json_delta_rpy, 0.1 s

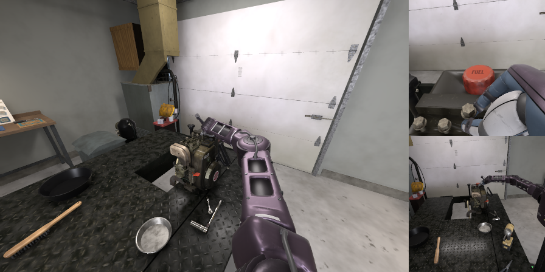R 509 -720 333, 71 -15 -68, -20 -98 0, 0, tips 13 31 105, 14 46 106, 6 37 56, -8 35 50, -18 34 46. Base. Head -58 26. Camera 100 -82 686, 48 -76 -44, -85 -53 0

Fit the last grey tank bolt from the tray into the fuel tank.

{"arm": {"position": {"x": -0.4, "y": -0.3, "z": -1.3}}}
